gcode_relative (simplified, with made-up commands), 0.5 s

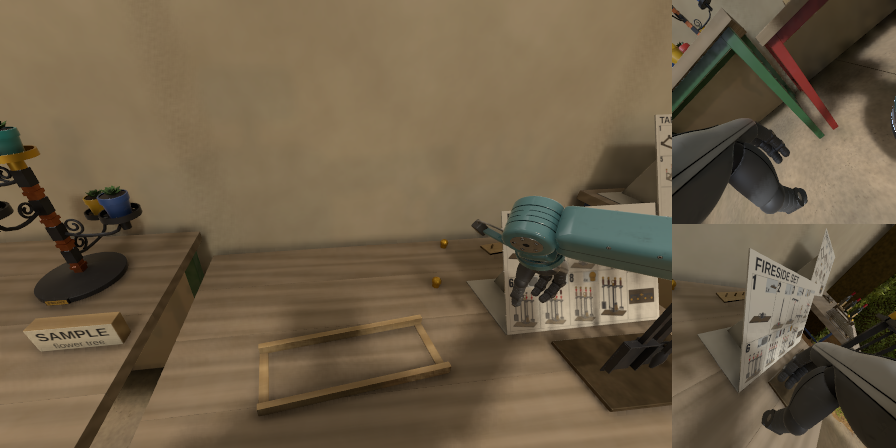R 525 -500 794, 0 0 -100, 7 -100 0, 44, tips 15 17 125, 22 77 125, 4 76 125. L 95 419 483, 0 0 -100, -100 0 0, 49, tips 15 -15 124, 21 -79 126, 4 -79 125. Base. Head -15 31. Camera 242 -24 1199, 83 -23 -51, -26 -96 0

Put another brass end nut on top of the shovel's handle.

T1 G91 G1 X0.0 Y0.0 Z0.0 A0.0 B0.0 C0.0 S43.6
M100 (base) 102.5 1.1 5.4
